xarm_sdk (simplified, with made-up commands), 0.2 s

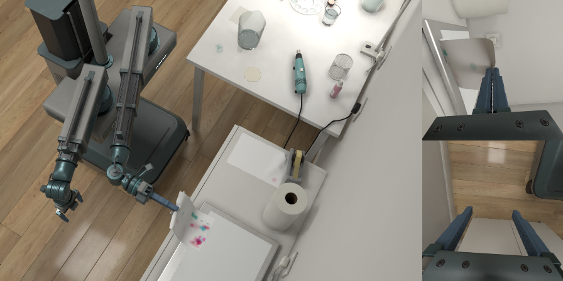R 197 -570 717, 0 0 -100, 0 100 0, 80. L 572 -424 952, 100 0 -2, 2 0 100, 2. Camera 810 -786 2423, -16 40 -90, 87 49 6
right.set_servo_cartesian([196.6, -569.6, 717.3, 179.8, 0.0, 180.0])
right.set_gripper_position(850)
left.set_servo_cartesian([572.1, -423.9, 951.8, 90.9, -0.2, 90.1])
left.set_gripper_position(18)

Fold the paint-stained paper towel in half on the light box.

right.set_servo_cartesian([196.7, -569.7, 717.1, 179.9, 0.0, 180.0])
left.set_servo_cartesian([560.9, -424.7, 990.3, 81.5, -0.2, 90.1])
left.set_gripper_position(0)
